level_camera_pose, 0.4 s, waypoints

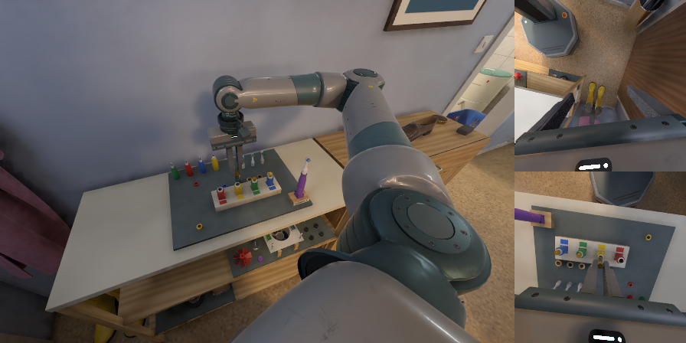R -69 453 470, 0 100 1, -94 1 -34, 13. L -634 346 -116, 0 100 0, -72 0 -70, 128. Base. Head -44 44. Camera 602, 0 70 72, 100 0 0
R483613368500600501406501466013 L342586221500600500428500430128 B500500500 E500500

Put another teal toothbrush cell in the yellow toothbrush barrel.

R482615367500600500406500466000
